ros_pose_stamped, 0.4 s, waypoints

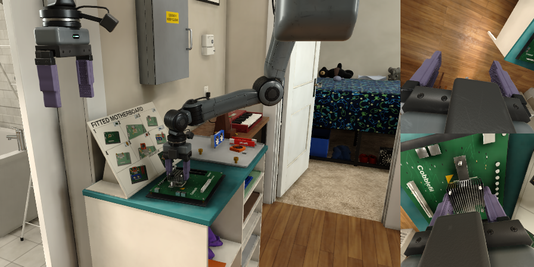R 411 -96 839, 0 0 -100, 100 -9 0, 57. L 450 419 1219, 0 0 -100, 0 -100 0, 94. Base. Camera 65 946 1321, 23 -93 -28, -97 -24 0
right_pose: {position: {x: 0.4109, y: -0.0960, z: 0.8388}, orientation: {x: -0.739, y: -0.674, z: 0.002, w: 0.001}}
right_gripper: {position: 0.0573}
left_pose: {position: {x: 0.4503, y: 0.4187, z: 1.2190}, orientation: {x: 1.000, y: 0.000, z: 0.000, w: 0.000}}
left_gripper: {position: 0.0940}
base: {forward: 0.0000, left: 0.0000, turn_left: 0.000}

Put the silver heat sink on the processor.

right_pose: {position: {x: 0.4114, y: -0.0958, z: 0.8357}, orientation: {x: -0.739, y: -0.674, z: 0.000, w: 0.001}}
right_gripper: {position: 0.0723}
base: {forward: -0.0001, left: 0.0000, turn_left: 0.000}
